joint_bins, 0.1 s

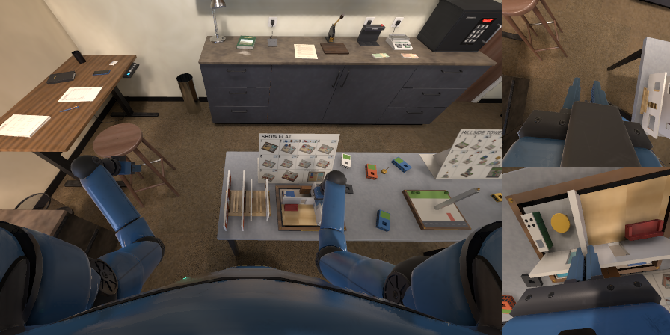R joints 18 8 83 0 -92 -17, 469 -339 96, 0 0 -100, 1 100 0, 7. L joints 40 17 102 21 -93 -35, 535 500 302, 54 0 -84, -1 -100 0, 24. Torso joints 797. Base. Head 0 56. Camera 101 0 951, 56 0 -83, 0 -100 0

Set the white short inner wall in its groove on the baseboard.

128 128 126 128 130 128 0 128 128 128 128 128 128 65 128 128 128 128 128 128
